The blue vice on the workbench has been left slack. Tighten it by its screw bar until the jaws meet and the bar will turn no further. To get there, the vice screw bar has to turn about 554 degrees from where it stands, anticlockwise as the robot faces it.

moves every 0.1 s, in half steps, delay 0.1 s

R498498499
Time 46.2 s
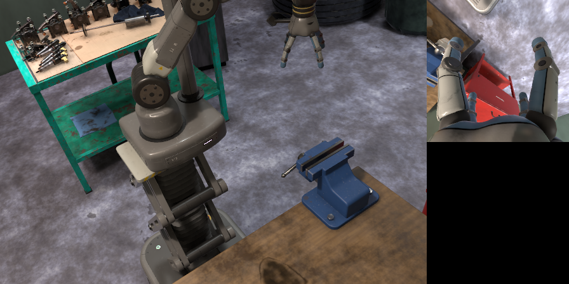C542 R544660508500600501585499553126t500427623i572500623m500572623r428500623e477603494

Rt500497499i503500499m500503499r497500499
Rt500488494i513500494m500513494r487500494
Rt500477485i524500485m500524485r476500485
Rt500473479i528500479m500528479r472500479
Rt500479481i521500480m500521480r479500480
Rt500489489
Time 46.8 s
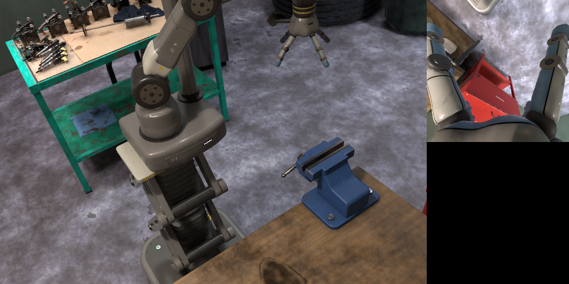C542 R544660508500600501585499553126t500407611i592500612m500592612r408500612e477603494

hold
hold
R495500496498500499500
R488518484492500500500t500499498
R481538467483500501500
R474554453477500501500
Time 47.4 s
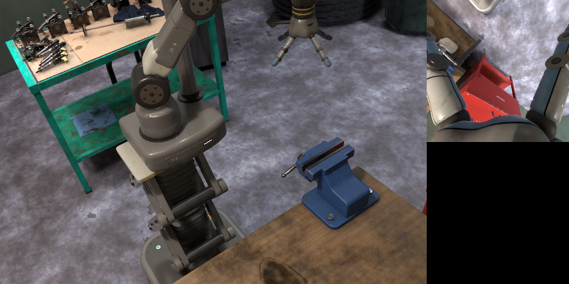C542 R544661507501600499585500553126t500396600i602500602m500602602r398500602e476603494

R470564445473502500500
R472566441471502500500
R472566441471500500500
R473568442470500502500
R473568442470500502500
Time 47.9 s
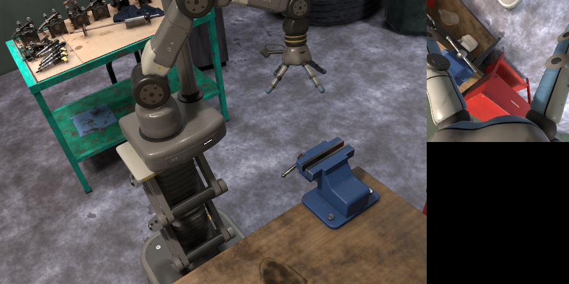C542 R537679491500597474586514550126t500397601i602500602m500602602r398500602e474601494

R477568443471500500500
R479570444471500500500
R485568452475502501500
R491558462479502500500
R494534477487500500500
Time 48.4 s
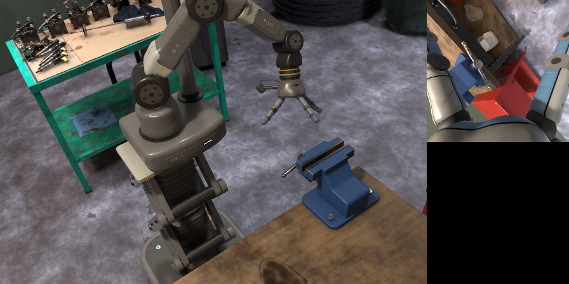C542 R532699475499586449586527544126t500397602i602500602m500602602r398500602e480606495

hold
hold
hold
hold
hold
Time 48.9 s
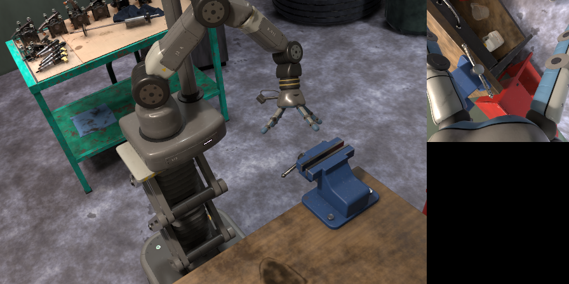C542 R532703472499583445586529542126t500397602i602500602m500602602r398500602e483609495

R498496499
hold
R496496499
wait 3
R499522489492500500500
R503548482484500499500
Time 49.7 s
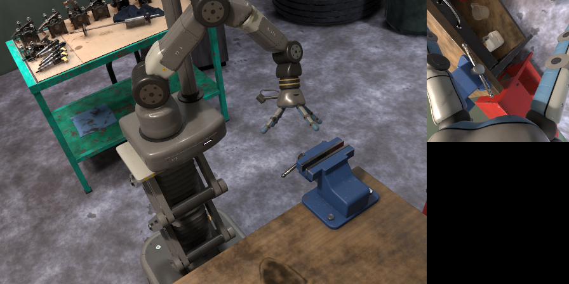C542 R532703472499583445586529542126t500397602i602500602m500602602r398500602e483609495

R519568491484502499500
R534576506487502500500
R528582510492500500500
R515586506
R494588498
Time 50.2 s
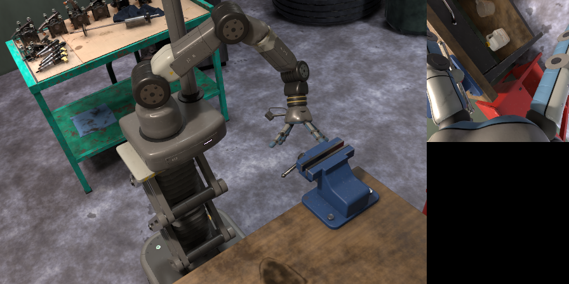C542 R537719471497576435586535537126t500397602i602500602m500602602r398500602e495626499

R475588486
R452574471
R434558462
R422532454504500501500
R414508451
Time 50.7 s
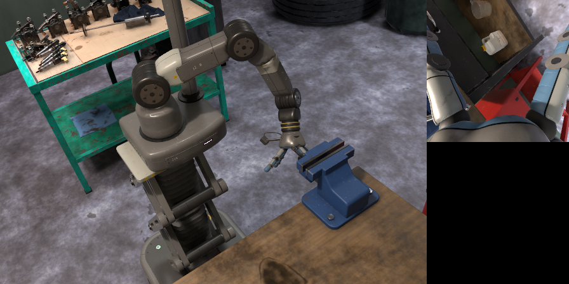C542 R530742466499575434586534538126t500397602i602500602m500602602r395500599e499638498

R416480452
R423454456
R437432465
R456416474
R479406487r495500494
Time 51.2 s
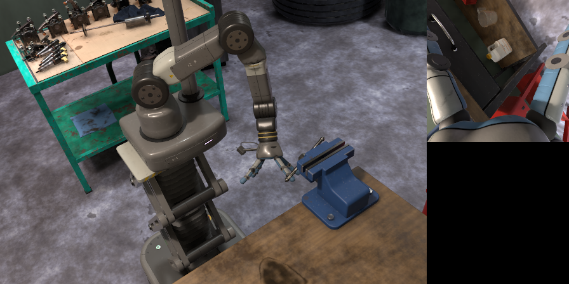C542 R512735454498576435585535539126t500397602i602500602m500602602r399500603e495626490

R502406501
R526412516r491500489
R548422527r490500487
R564444538r489500486
R577466544r489500485
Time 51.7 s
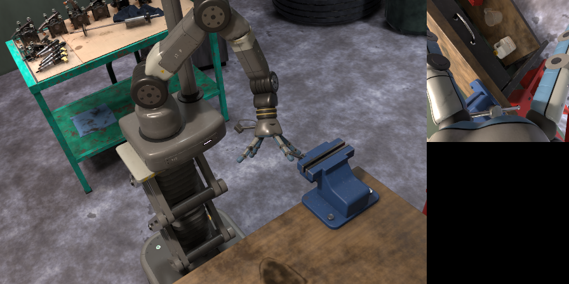C542 R515713455498577436586534538126t500397602i602500602m500602602r400500605e484609490

R580494547r489500485
R578520546r490500486
R570544540r490500485
R557562532
R535580521
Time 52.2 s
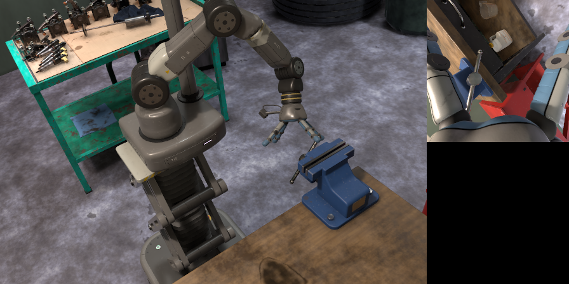C542 R532712466497577436587534537126t500397602i602500602m500602602r396500600e491619496

R516592509
R490592493r492500488
R466586481
R445570469
R429552458
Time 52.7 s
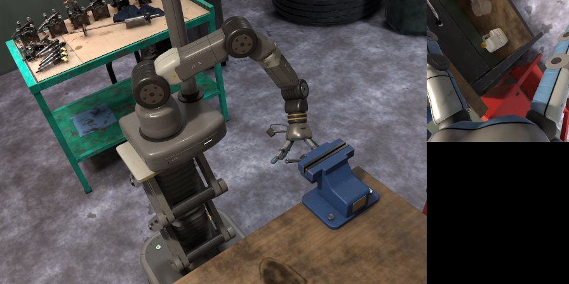C542 R536736468499576434586534537126t500397602i602500602m500602602r395500599e499637499

R418526453
R413502449
R418472453
R430448460
R448434472
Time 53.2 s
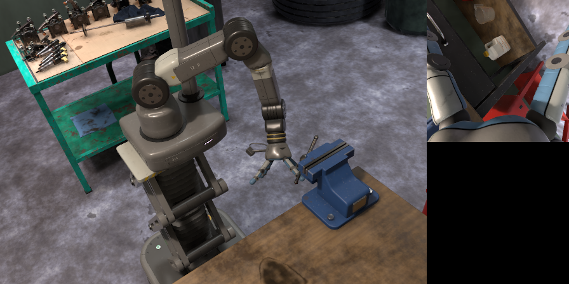C542 R518741456499576435585535539126t500397602i602500602m500602602r395500599e498632492

R466428481
R482438490
R492454498
R496468499r486500480
Rr481500474
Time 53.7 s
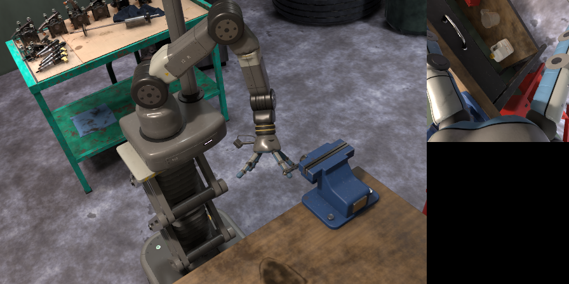C542 R511727452497577436584536540126t500397602i602500602m500602602r405500609e491618488

Rr477500469
Rr476500466
R496488501496506493500r475500463
R495498517508508494500r474500459
R492506539522512496500r474500457
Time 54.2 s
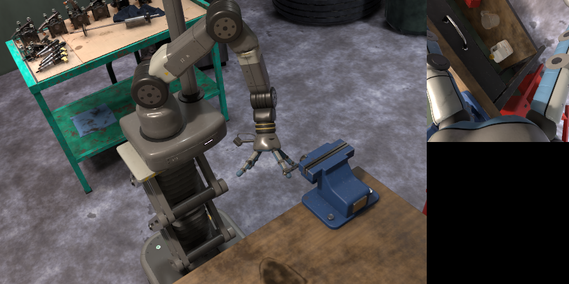C542 R511726452496578437584536540126t500397602i603500602m500603602r406500611e490617488

R496498561528514496500r478500459
R501490561524510497500r483500463
R500494534r494500491
Rr498500498
R498500499500500500500r499500499
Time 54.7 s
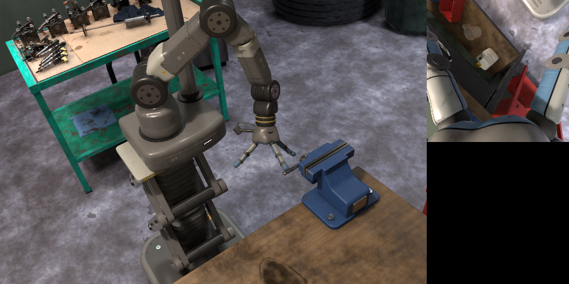C542 R510727464492589455588528539126t500397602i603500602m500603602r395500599e487613489

Rr499500499
hold
R501496504
R509488519
R520478537
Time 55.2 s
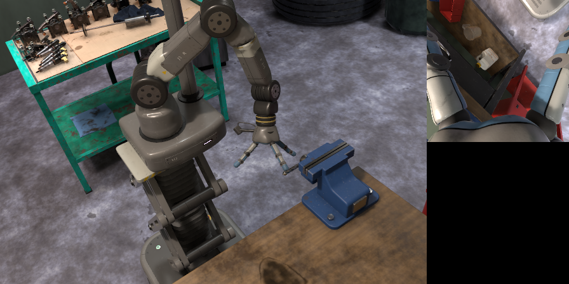C542 R510727464492589455588528539126t500397602i603500602m500603602r396500601e488613489

R528470552
R536466563
R538464568
R534466567
R531470557
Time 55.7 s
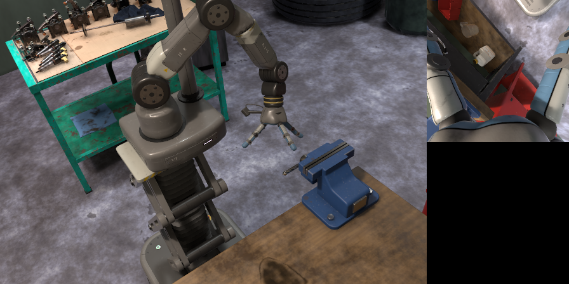C542 R519719479492589455587528539126t500397602i603500602m500603602r396500600e485612497

R524474545
R513484525
hold
R498498499
R498498499
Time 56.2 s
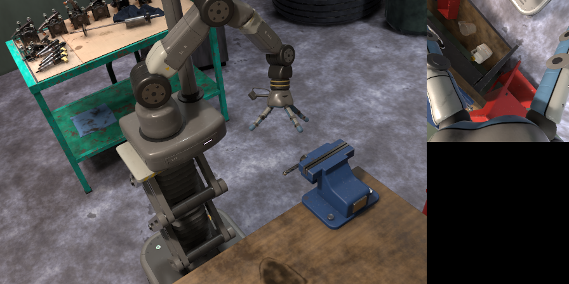C542 R524714489492589455587528539126t500397602i603500602m500603602r396500600e485613502

hold
hold
hold
hold
hold
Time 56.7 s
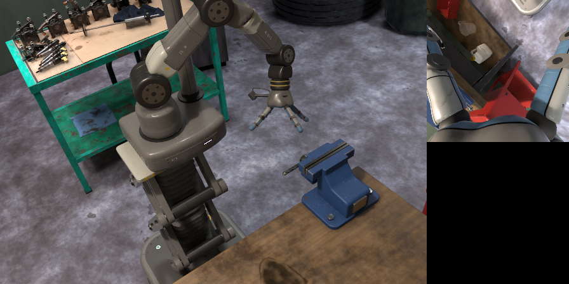C542 R524714489492589455587528540126t500397602i603500601m500603601r396500600e485613502

hold
